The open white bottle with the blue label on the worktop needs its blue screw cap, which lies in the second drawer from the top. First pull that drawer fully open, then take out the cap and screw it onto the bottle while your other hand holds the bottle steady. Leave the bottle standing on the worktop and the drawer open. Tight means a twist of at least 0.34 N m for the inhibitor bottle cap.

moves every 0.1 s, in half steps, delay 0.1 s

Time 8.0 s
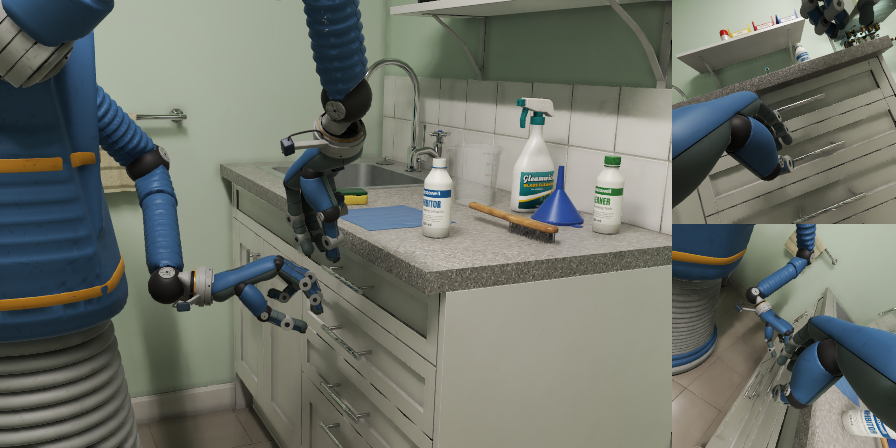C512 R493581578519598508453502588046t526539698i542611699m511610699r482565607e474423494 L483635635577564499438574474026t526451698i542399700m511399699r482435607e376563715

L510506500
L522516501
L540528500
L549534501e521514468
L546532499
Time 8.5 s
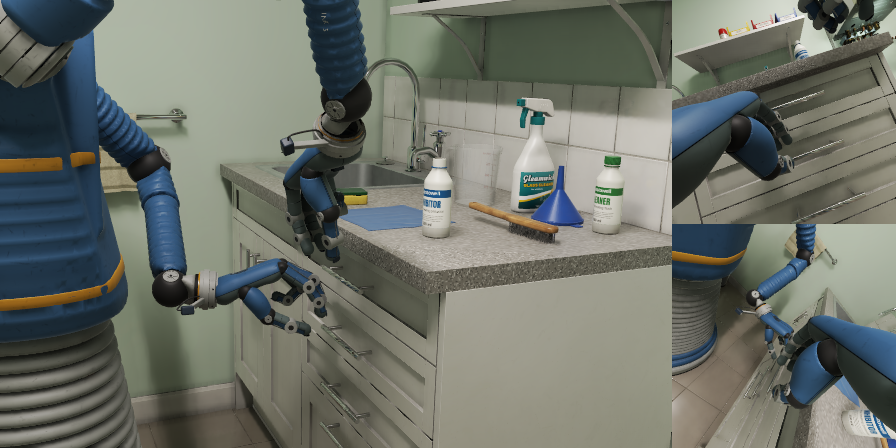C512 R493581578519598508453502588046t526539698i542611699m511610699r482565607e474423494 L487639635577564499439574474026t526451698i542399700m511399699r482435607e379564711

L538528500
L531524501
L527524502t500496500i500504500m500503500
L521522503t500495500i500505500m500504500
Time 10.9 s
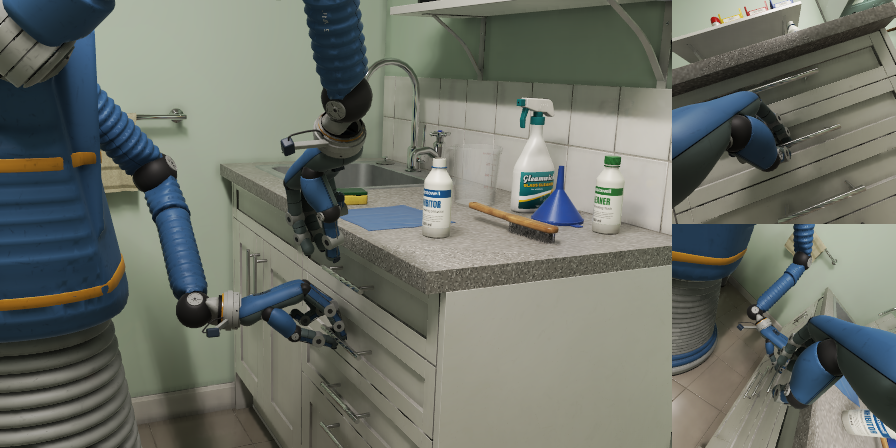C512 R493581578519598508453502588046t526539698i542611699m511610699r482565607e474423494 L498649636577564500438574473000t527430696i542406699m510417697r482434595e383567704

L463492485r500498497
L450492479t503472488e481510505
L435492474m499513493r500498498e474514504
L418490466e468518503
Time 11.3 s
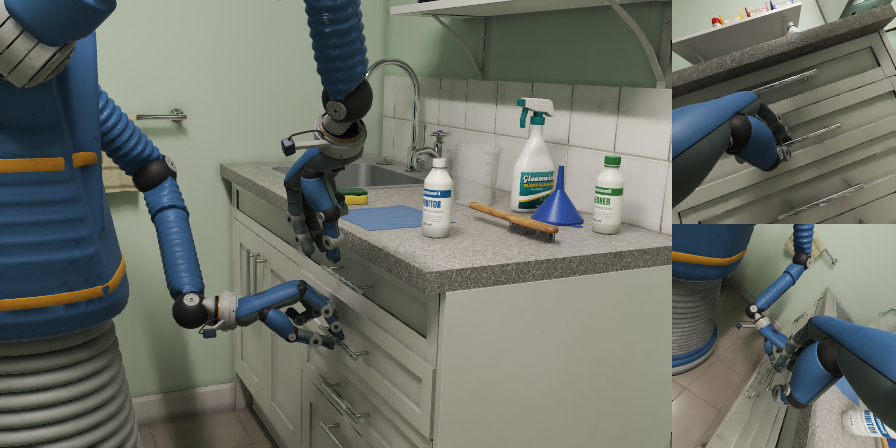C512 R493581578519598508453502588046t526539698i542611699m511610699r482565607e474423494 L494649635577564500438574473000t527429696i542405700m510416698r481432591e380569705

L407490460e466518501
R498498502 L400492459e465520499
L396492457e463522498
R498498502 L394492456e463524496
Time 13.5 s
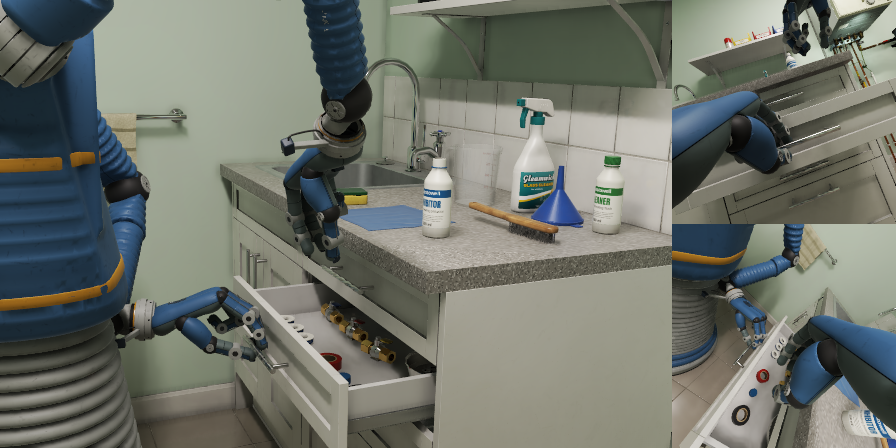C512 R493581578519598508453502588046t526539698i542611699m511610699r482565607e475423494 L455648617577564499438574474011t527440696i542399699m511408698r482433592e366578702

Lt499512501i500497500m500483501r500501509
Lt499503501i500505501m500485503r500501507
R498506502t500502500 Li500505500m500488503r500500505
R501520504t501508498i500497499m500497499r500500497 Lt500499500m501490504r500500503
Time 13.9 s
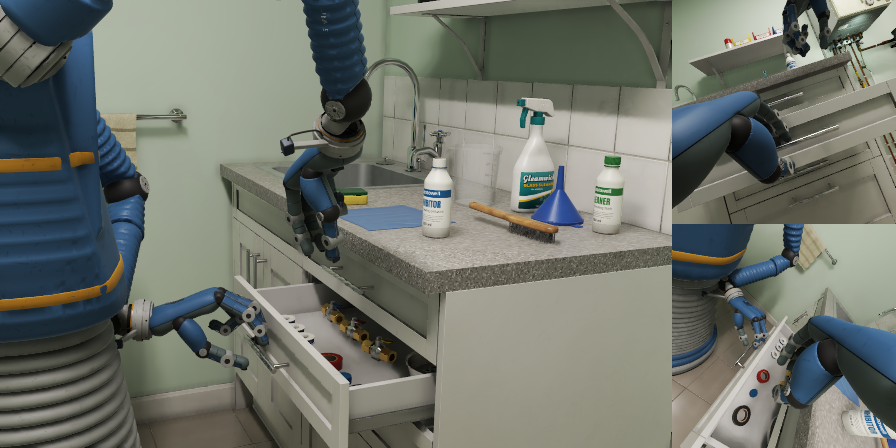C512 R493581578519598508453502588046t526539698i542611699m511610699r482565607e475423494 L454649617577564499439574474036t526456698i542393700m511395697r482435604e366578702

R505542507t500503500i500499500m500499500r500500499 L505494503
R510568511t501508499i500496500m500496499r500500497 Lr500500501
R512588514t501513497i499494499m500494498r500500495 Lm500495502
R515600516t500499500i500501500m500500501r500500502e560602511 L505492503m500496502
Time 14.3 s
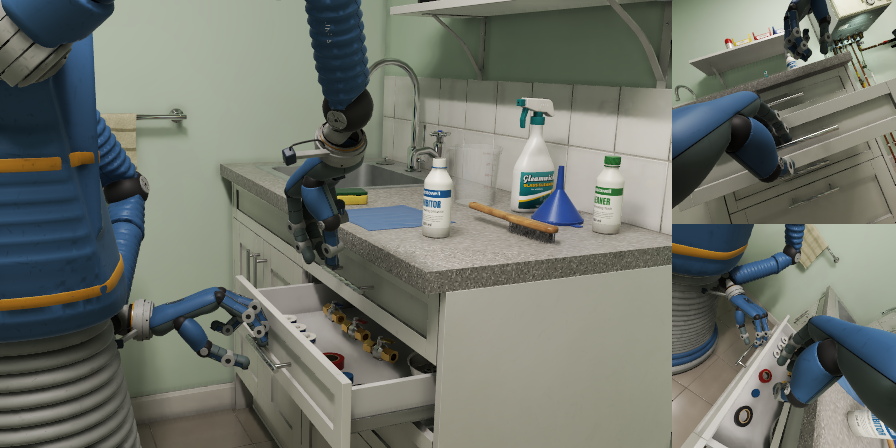C512 R494588579519598508453502588035t527546697i542608699m511607698r482565604e481432496 L454648617577563500439574474036t526455698i542395700m511391699r482435606e366578702

R515604516t499491502i500502501e557612505 L503490504
R515604516e554618498 L500486502m500497502
R515606516 L498482502
R515604516t500499500m500501500 L494476501m500498501
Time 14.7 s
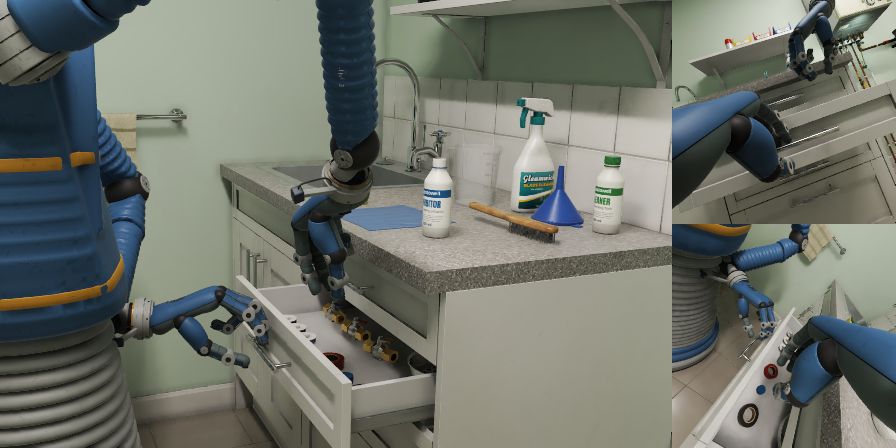C512 R497606582518598507453502588041t526541698i541609700m511608700r482565606e489448498 L454647617577564500439574474036t526455698i542395699m511392701r482435606e366578703

R514604514 L488468502
R514602512 L478460503m501500500
R514602510 L471444507498500500500m500503499e488484530
R513600508 L467428511m500504498e484480539
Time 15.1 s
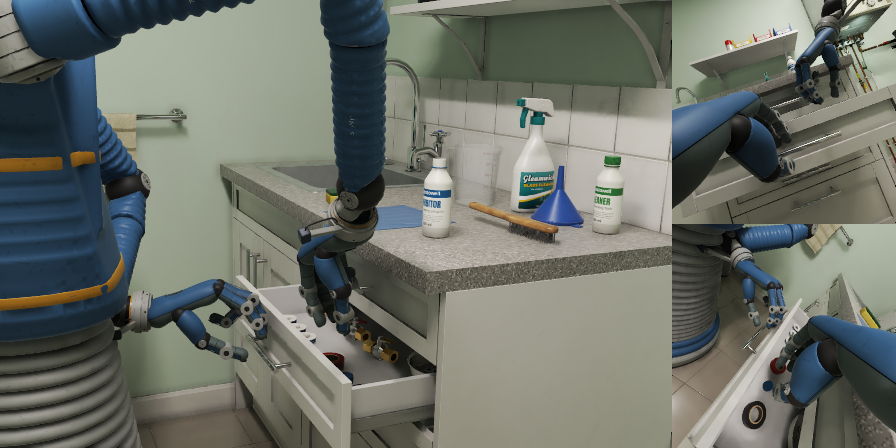C512 R500623584518598507453502588041t526541698i541608700m511609700r482565606e495465499 L452643617577564500438574474036t526455698i542395699m512391701r482435606e365576706

R504590501 L473410518494500499500t500509500i500491500m499494498
R493574497 L480394527490498500500t500518500i500483500m500484499
R476550490 L489378532484498499500t500524500i500476500m500477500
R457526484502498498500 L494366537482498499500t500519500i500482500m500482500e486442569
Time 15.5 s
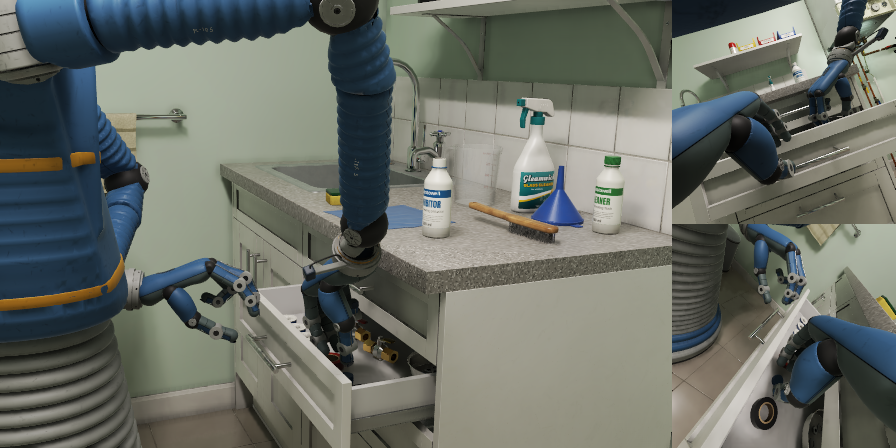C512 R501637585518598507453502588041t526541698i541608700m511609700r482565606e497478499 L448629620576565498437572471060t526468698i542382700m511382699r482435606e363570714

R437508473500496500500e497526456 L498360539480498499500e482438570
R413500463499490504500i501501500 L504358540478498499500m500497500e482436568
R390500454497486509500 L516360536475498498500e491436562
R381500450495482509500i503502500 L535364533471496498500e502438554
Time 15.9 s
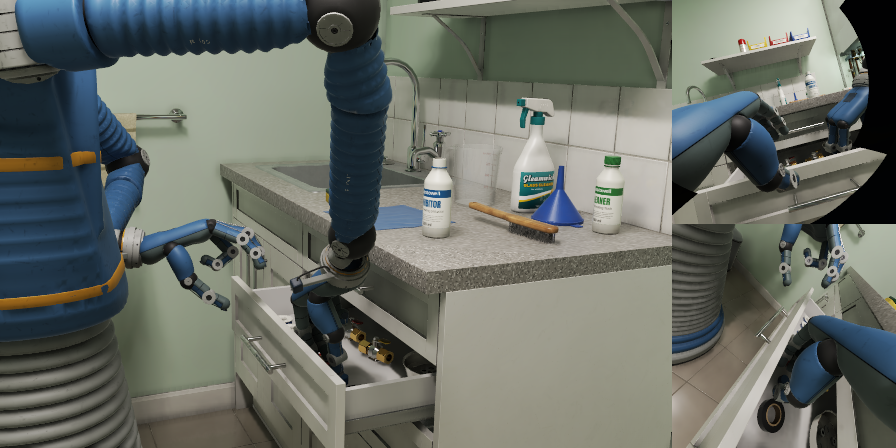C512 R492639581517598507452502588041t526541698i540608700m511609700r482565606e496481492 L448607626575566491436567463088t526482698i542369700m511368699r482435606e360560725

R379500448494482511500 L559374525467496499500e517442542
R379498448494480511500 L584386517464496500500e531446530
R379498448494480513500i502500500 L603400508462496500500e543452518
R378498446494480513500 L616414502462496500500e552460506
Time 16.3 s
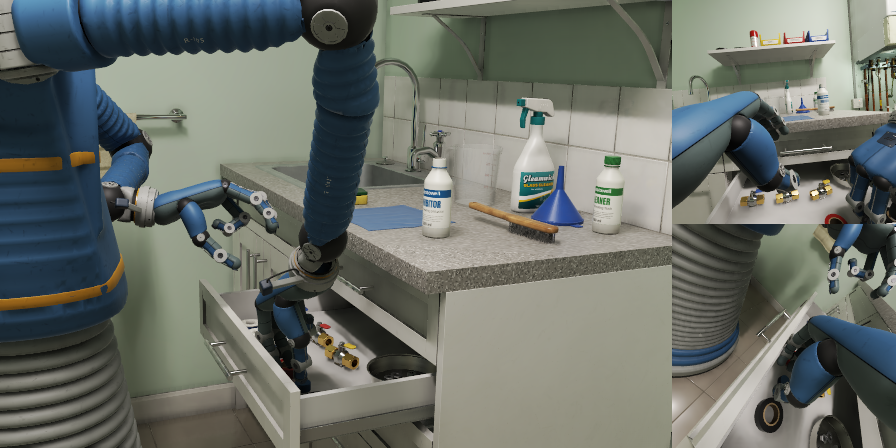C512 R474640574512599506445502583042t526541698i542610700m511609700r482565606e495480490 L457588629574564480436558450089t526483698i542368700m511368699r482435606e364551731

R378498446492480513500i502499500 L621424499462494500500e555466500
R376498446492480513500 L625430497462494500500e558470493
R379498448492480513500 L627430496460494500500e557472489
R383498451492482511500i501499500 L627432496460494500500e557474487
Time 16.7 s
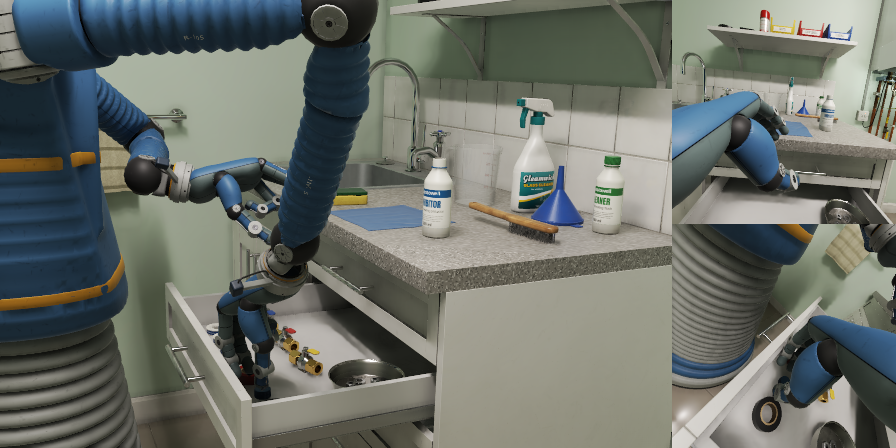C512 R456640566506600503438501578042t526541698i542609700m511609700r482565606e496480490 L477576628574560468436545437089t526483698i542368700m511368699r482435606e373546731

R398498455494484511500 L627432496460496500500e556476485
R418496464 L627432496462496500500e556478481
R437496471497492507500 L627432498462494500500e557480479
R450496479499494504500 L627432496460494500500e558482473
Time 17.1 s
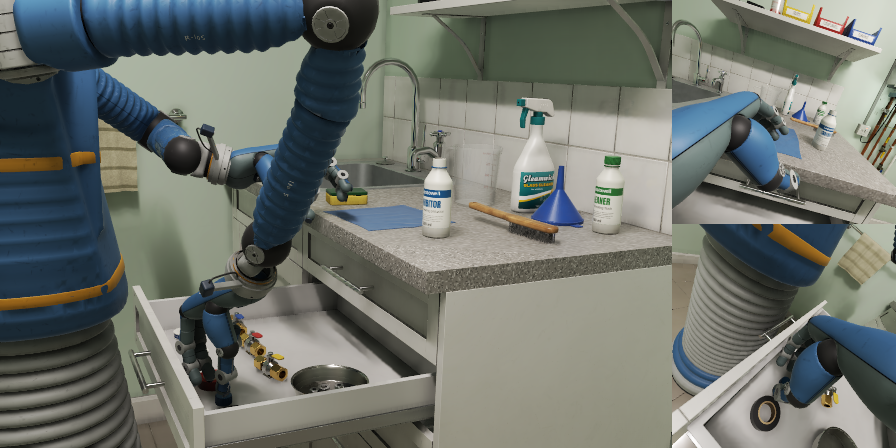C512 R441640559501600501432500574041t526541698i543608700m511609700r482565606e496481491 L498566626573553457437528428089t526483698i542368700m511368699r482435606e382542728

R459496482i500501500 L625436499460494502500e558484471
R461496484 L623438497462494502500e558486467
R465496485 L609442499466494501500e552488468
Ri500502500 L591450498472496500500e544492471
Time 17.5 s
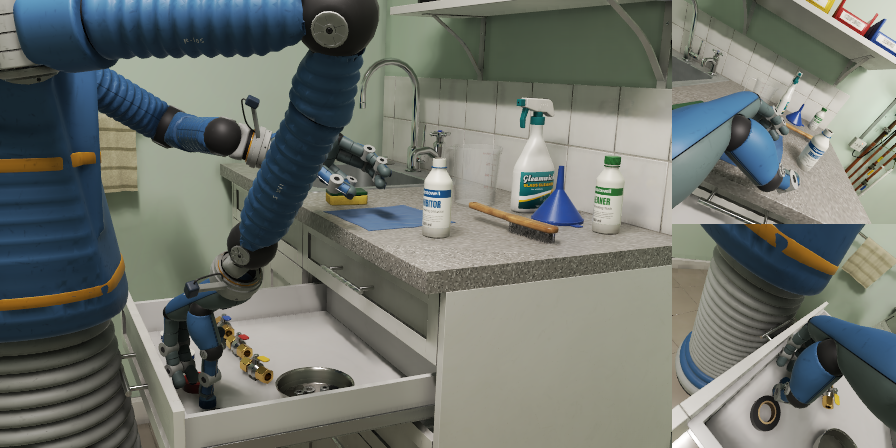C512 R435640557500600500432500573041t526541698i542607699m511609700r482565606e495483489 L518556625573544448438510422089t526483698i542368700m511368699r482435606e391538724

R490492498 L565464500480496499500
R505486507 L541476502488496498500
R518476522i501503501 L521486503
R527464540i501503501 L508492501
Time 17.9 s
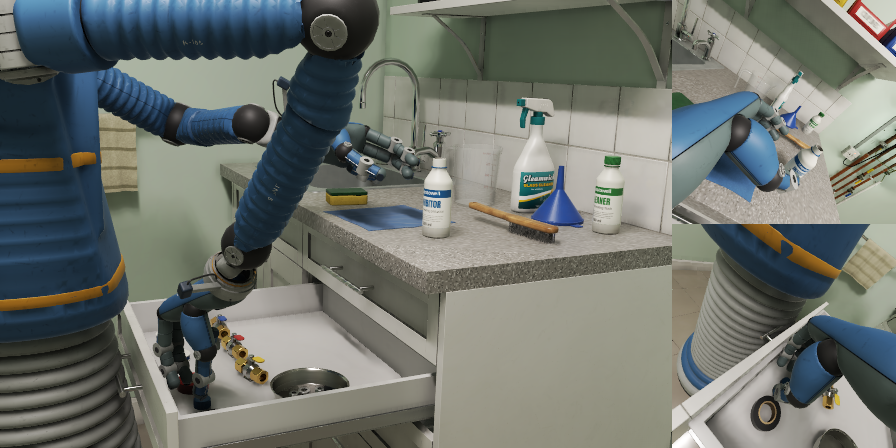C512 R434639556500600500431499573041t526541698i541609699m511609700r482565606e495481489 L529550625573538444439500421089t526483698i542368700m511368699r482435606e395537721

R530462550i501500500
R526464549i500499500
R518472536
L498498500500500500500
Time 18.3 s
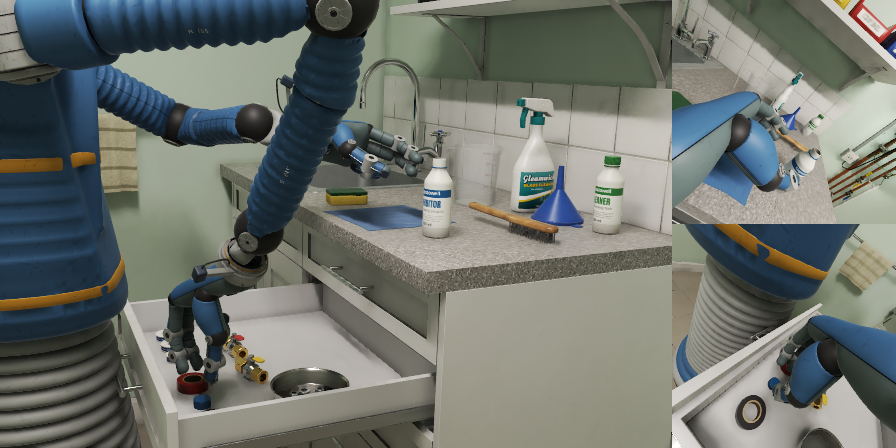C512 R439633564499600500431499572042t526541698i542609700m511609700r482565606e496474498 L530550625574538444440500420089t526483698i542368700m511368699r482435606e395538721

Ri500499500
hold
hold
hold
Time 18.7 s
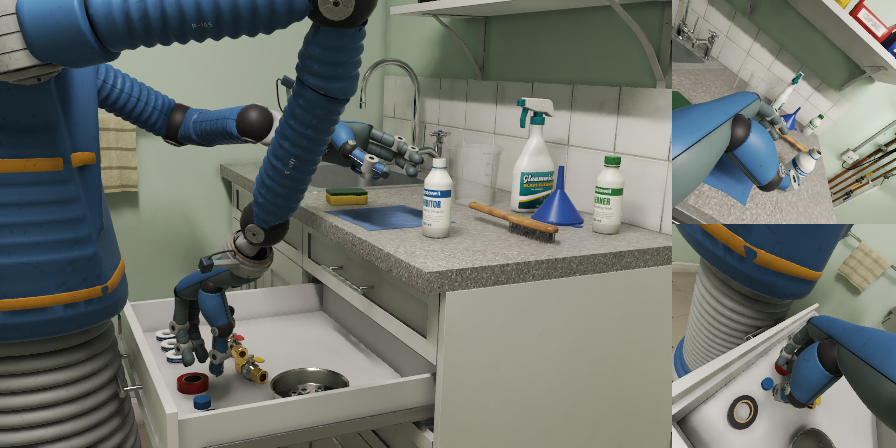C512 R440632565500600500431500572041t526541698i542609700m511609700r482565606e496473498 L530550624574538444440500420089t526483698i542368700m511368699r482435606e395538721

R496512501 L507502495
R494526501 L518508485
R492546499 L536516470
R492558499 L550522458e541516449
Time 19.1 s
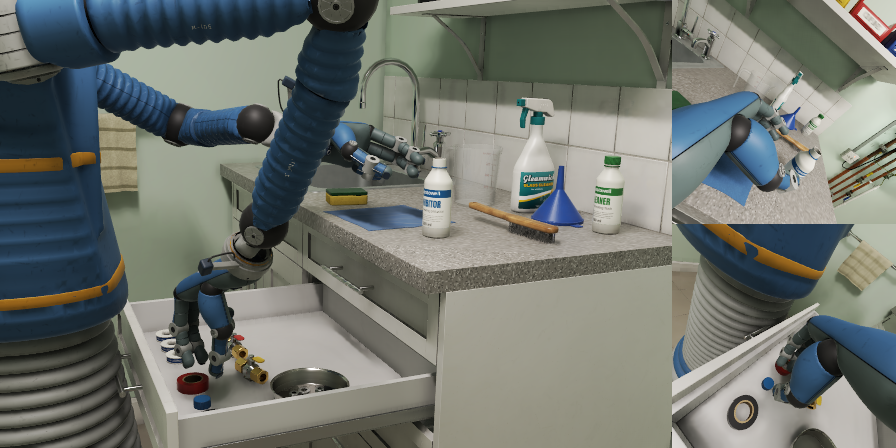C512 R439635565500600500431500572041t526541698i542608700m511609700r482565606e497477499 L532551623574538444440500420089t526483698i542368700m511368699r482435606e397538719

R491556497 L554522457
R494550499 L550522460t500494500i500504500m500504500
R494540499 L541518467i500505500m500505500
R496534501 L536516472t500494500i500505500m500505500
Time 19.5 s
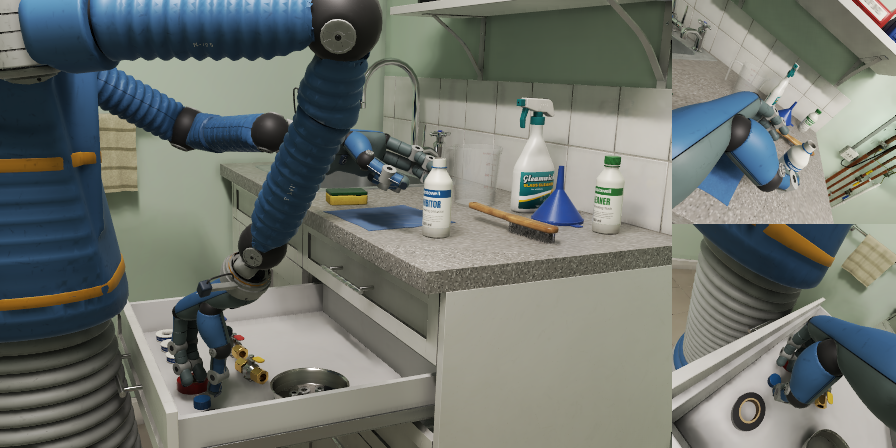C512 R439644565500600500431500572041t526541698i542608700m511609700r482565606e497486499 L541555617574538444440500420084t526480698i542370700m511370699r482435606e404540711

R496532501 L532514475t500498500i499501500m500501500
R498528500t500504500i500495500m500495500 L532514475t501488499i499506500m500506499r500500497
R498518500i500494500 L529514475t500497500i500502500m500502500r500500499e522512462
R498508500t500504500i500494500m500495500 L525512478t501488499i500507500m500507499r500500497
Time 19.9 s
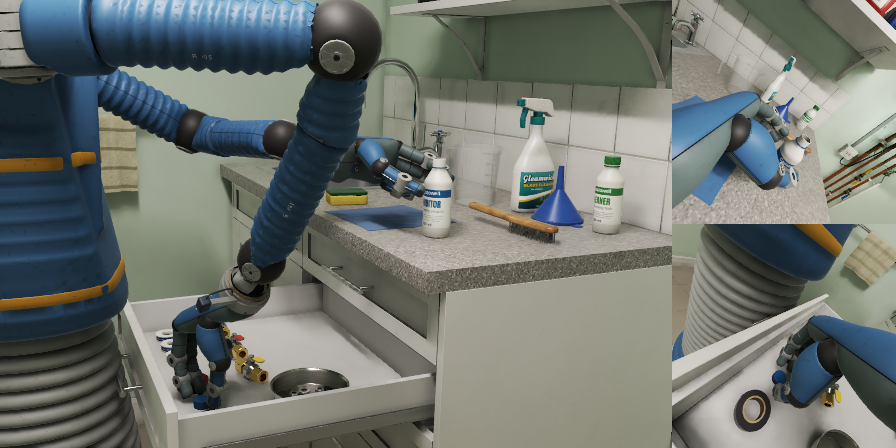C512 R438649565499600500431500572037t526543698i542606700m511606700r482565607e497491499 L547558612574538444440500420069t527471698i541376700m511376699r482435605e408541705

Rt500504500i500494500m500495500 L514506486t499505500i500499500m500499500r500500502
Rt500504500i500494500m500495500 Li500498500
Rt500504500i500493500m500495500 Lm500497501
Rt500499500i500498499m500496500 Lt500496500i500505500m500504501
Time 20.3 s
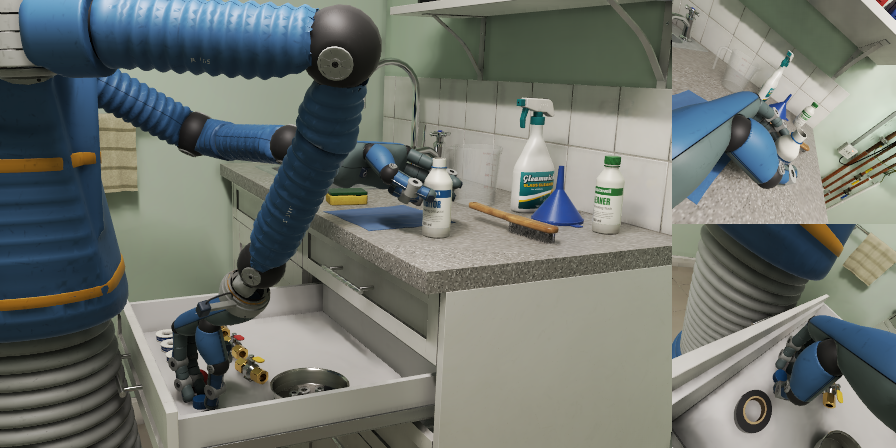C512 R438650565499600501431498572026t527548698i542599700m511600699r482565607e497492497 L550559610574538444440500420072t526473698i542376700m511376699r482435606e409542702

Rm500496500 Lt500495500i500505500
Rm500496500 Lt500495500i500505500m500505500
Rm500496501 Lt500496500i500505500m500505500
Rt500501500i499500500m500501500 Lm500505500
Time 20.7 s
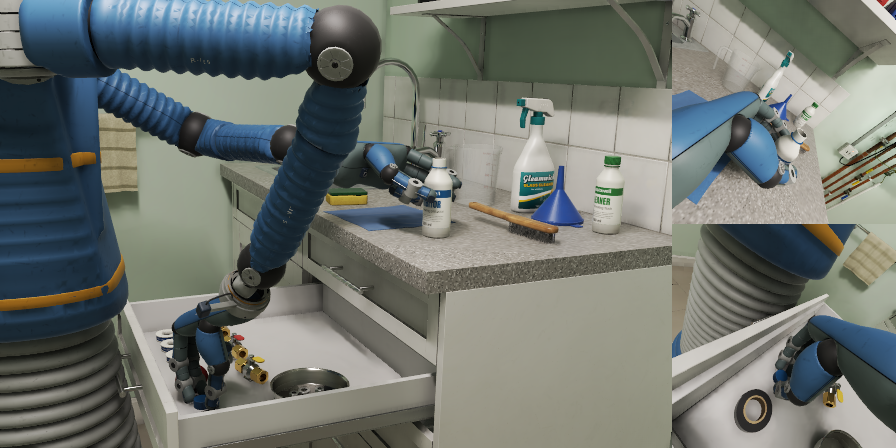C512 R438650565499600501431499572024t526547698i542598699m511595699r482565607e497492498 L550559610574538444440500420062t526469698i542381700m511381700r482435606e409542702

Rt501513497i499494499m500496498r500500498 Lt500497500i500505500m500505500
Rt502526493i498488497m499490495r500500495 Lt500497500i500505500m500505500
Rt504536488i497483494m499485493 Lt500497500i500505500m500505500
Rt504534489r500500495 Lt500497500i500505500m500505500
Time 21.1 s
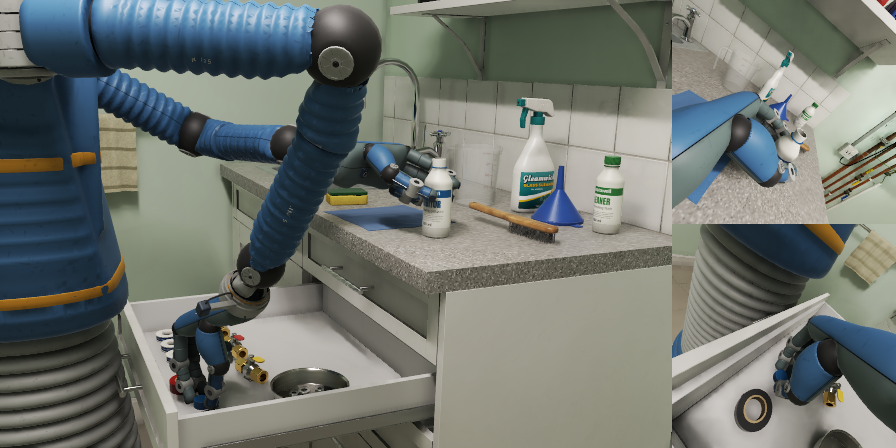C512 R438650565500600500431499572019t526550697i542597700m511593699r482565603e497492498 L550559610574538444440500420052t527466698i542388700m511387700r482435606e409542702

Rt504534488i497481493m499484493r500500495 Lt500501500i500505500m500500499
Rm499485493 Lt500495500i500502500m500503499
Rr500501496 Lt501480496i499507498m500509497r500500496
Rr500501496 Lt503467492i498513496m499515495r500500495
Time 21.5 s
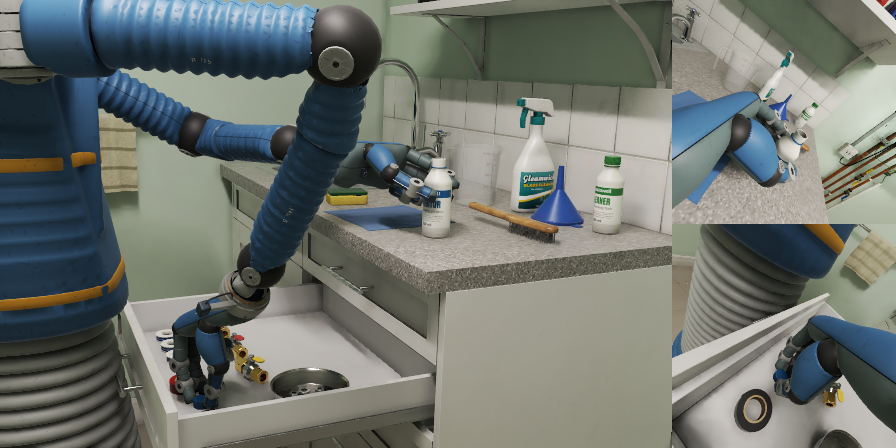C512 R438650565499600500431499572018t526551697i542597699m511592698r482565597e497492498 L550559610574538444440500420050t527465698i542391700m511389699r482435606e409542702

Lt503464490i498516495m499517494r500500495
Rr500501496 Lt503464490i498517496m499519494r500500495
Lr500499495
Rr500502497 Lr500499495
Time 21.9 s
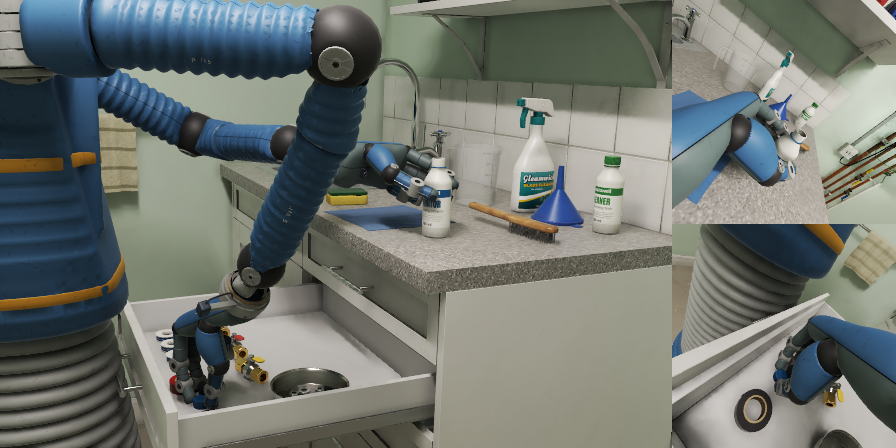C512 R438650565499600500431499572018t526551697i542597699m511592698r482566592e497492498 L550559610574538444440500420046t527463698i541392699m511390699r482435599e409542702

Lr500499496
Lr500499496
Lr500499496
L498498500
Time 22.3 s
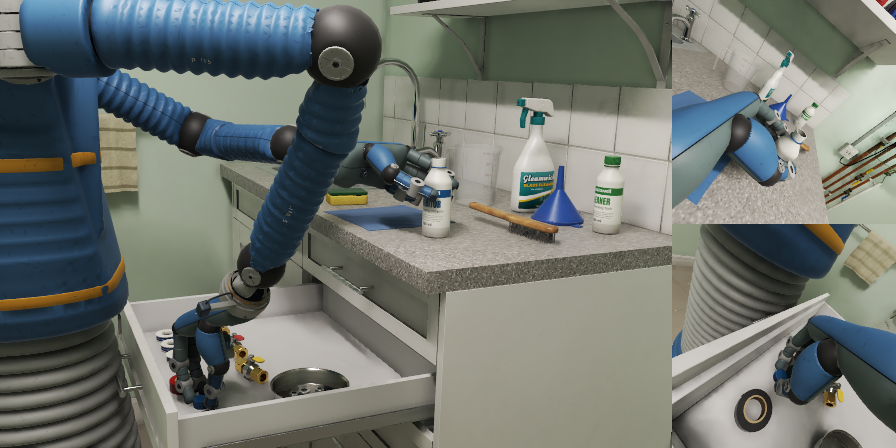C512 R438650565499600500431499572018t526551697i542597699m511592698r482568590e497492498 L550559610574538445440501420046t527463698i541392699m511390699r481434593e409542702

Lr500498498
hold
hold
R498482500
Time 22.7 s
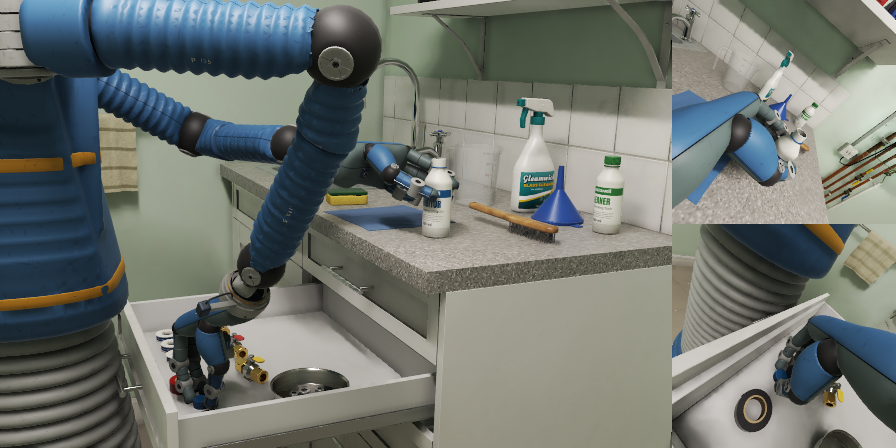C512 R438650565499600500431499572018t526551697i542597699m511592698r482568590e497492498 L550559610574538445440501420046t527463698i541392699m511390699r481432591e409542702

R500464500
R504444501
R512432502
R531426505
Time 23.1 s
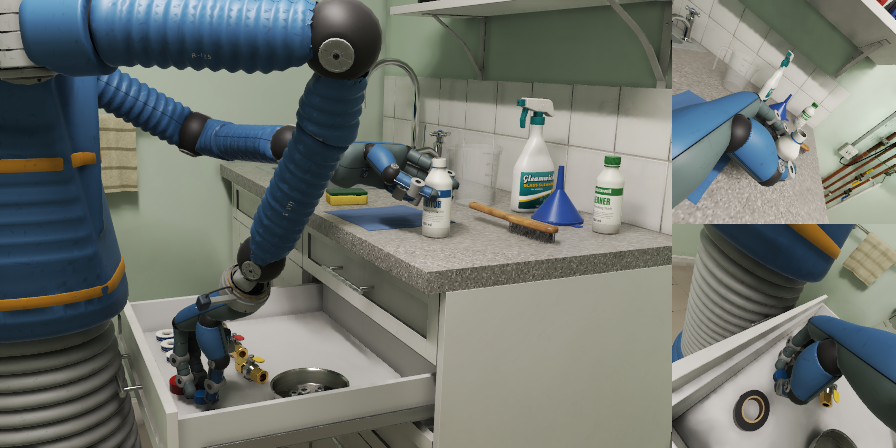C512 R439645565500600501431499572018t526551697i543597700m510592698r482568590e497485497 L550559610574538444440501420046t527463698i541392699m511390699r481432591e409542702

R552418510
R577406514
R596394515
R608382516
